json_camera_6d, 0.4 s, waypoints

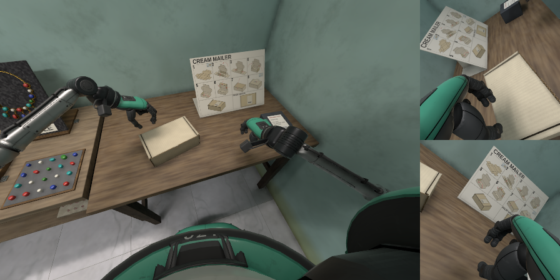R 146 -12 559, -7 38 92, -21 -91 36, 34, tips 16 23 124, 23 71 125, 7 72 125, -10 40 66, -22 39 59. L -261 -70 573, 0 60 80, -79 49 -37, 37, tips 15 -21 124, 23 -73 125, 6 -73 125, -10 -40 66, -21 -39 60. Base. Head -7 49. Camera 570, 1 -61 -79
{"right": {"position": [0.146, -0.012, 0.559], "rotation": [-0.975, 0.172, -0.143, -0.213, -0.907, 0.363], "gripper": 0.034, "thumb": [0.016, 0.023, 0.124], "index": [0.023, 0.071, 0.125], "middle": [0.007, 0.072, 0.125], "ring": [-0.010, 0.040, 0.066], "little": [-0.022, 0.039, 0.059]}, "left": {"position": [-0.261, -0.070, 0.573], "rotation": [0.611, 0.632, -0.478, -0.792, 0.486, -0.369], "gripper": 0.037, "thumb": [0.015, -0.021, 0.124], "index": [0.023, -0.073, 0.125], "middle": [0.006, -0.073, 0.125], "ring": [-0.010, -0.040, 0.066], "little": [-0.021, -0.039, 0.060]}, "base": [0.000, 0.000, 0.000], "head": [-0.117, 0.850]}

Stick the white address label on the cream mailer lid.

{"right": {"position": [0.307, -0.032, 0.564], "rotation": [-0.977, 0.161, -0.137, -0.183, -0.969, 0.166], "gripper": 0.035, "thumb": [0.015, 0.021, 0.124], "index": [0.023, 0.072, 0.125], "middle": [0.007, 0.072, 0.125], "ring": [-0.010, 0.040, 0.066], "little": [-0.021, 0.039, 0.060]}, "left": {"position": [-0.262, -0.069, 0.573], "rotation": [0.611, 0.632, -0.477, -0.792, 0.486, -0.370], "gripper": 0.037, "thumb": [0.015, -0.021, 0.124], "index": [0.024, -0.073, 0.125], "middle": [0.006, -0.072, 0.125], "ring": [-0.010, -0.040, 0.065], "little": [-0.021, -0.039, 0.059]}, "base": [0.000, 0.000, 0.000], "head": [-0.118, 0.849]}
